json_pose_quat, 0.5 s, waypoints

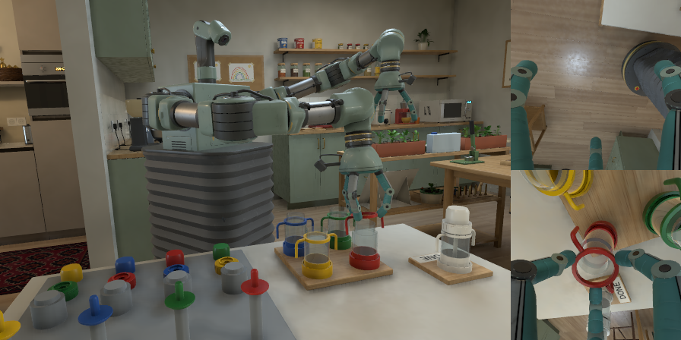R 603 -105 138, 14 -11 -98, 4 99 -10, 53, tips 0 -36 146, 30 17 146, -29 16 146. L 526 340 336, 0 0 -100, 0 -100 0, 142, tips 0 82 147, 71 -41 147, -71 -41 147. Base. Camera 858 -842 373, -60 78 -17, 80 60 -4
{"right": {"position": [0.603, -0.105, 0.138], "rotation": [0.070, 0.019, 0.996, -0.052], "gripper": 0.053, "thumb": [0.000, -0.036, 0.146], "index": [0.030, 0.017, 0.146], "middle": [-0.029, 0.016, 0.146]}, "left": {"position": [0.526, 0.340, 0.336], "rotation": [0.001, 1.000, 0.000, -0.001], "gripper": 0.142, "thumb": [0.000, 0.082, 0.147], "index": [0.071, -0.041, 0.147], "middle": [-0.071, -0.041, 0.147]}, "base": [0.000, 0.000, 0.000]}

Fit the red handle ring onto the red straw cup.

{"right": {"position": [0.603, -0.107, 0.134], "rotation": [0.069, 0.023, 0.996, -0.053], "gripper": 0.038, "thumb": [0.000, -0.025, 0.143], "index": [0.018, 0.009, 0.142], "middle": [-0.017, 0.009, 0.142]}, "left": {"rotation": [0.000, 1.000, 0.000, 0.000]}}
